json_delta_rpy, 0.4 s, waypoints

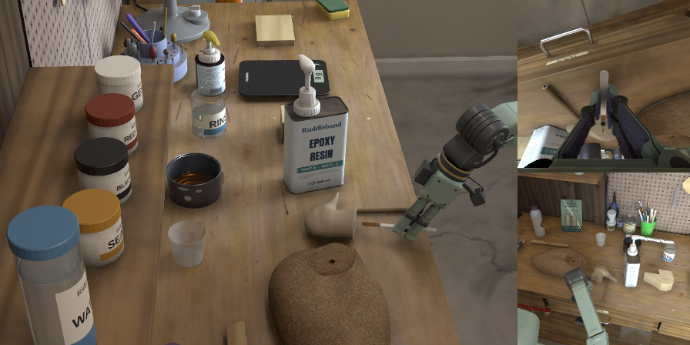R 592 -201 935, 44 -4 -90, 27 96 9, 8. Base. Camera 952 1031 1980, -5 -80 -59, -100 7 0

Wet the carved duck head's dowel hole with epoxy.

{"arm": {"position": {"x": 18.7, "y": -5.0, "z": 0.1}, "rotation": {"roll": -0.2, "pitch": -0.2, "yaw": -0.1}, "grip": 0.00}, "base": {"forward": 0.1, "left": 0.0, "turn_left": 0.0}}
